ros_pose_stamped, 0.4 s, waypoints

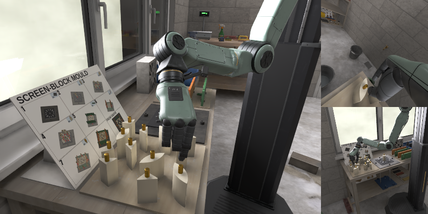R 602 -140 158, 3 1 -100, 80 60 3, 9, tips 19 36 148, 21 77 150, 8 52 89, -13 49 79. Base. Camera 1012 54 466, -78 -48 -40, -53 84 2
pose: {position: {x: 0.6019, y: -0.1400, z: 0.1580}, orientation: {x: 0.444, y: 0.896, z: 0.012, w: 0.010}}
gripper: {position: 0.0095}
thumb: {thumb_x: 0.0192, thumb_y: 0.0359, thumb_z: 0.1484}
index: {index_x: 0.0208, index_y: 0.0767, index_z: 0.1498}
middle: {middle_x: 0.0083, middle_y: 0.0523, middle_z: 0.0892}
ring: {ring_x: -0.0135, ring_y: 0.0485, ring_z: 0.0794}
base: {forward: 0.0000, left: 0.0000, turn_left: 0.000}

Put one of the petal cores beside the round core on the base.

pose: {position: {x: 0.6021, y: -0.1361, z: 0.1216}, orientation: {x: 0.442, y: 0.897, z: 0.016, w: 0.008}}
gripper: {position: 0.0099}
thumb: {thumb_x: 0.0192, thumb_y: 0.0364, thumb_z: 0.1482}
index: {index_x: 0.0208, index_y: 0.0767, index_z: 0.1502}
middle: {middle_x: 0.0083, middle_y: 0.0525, middle_z: 0.0889}
ring: {ring_x: -0.0135, ring_y: 0.0485, ring_z: 0.0792}
base: {forward: 0.0001, left: 0.0000, turn_left: 0.000}
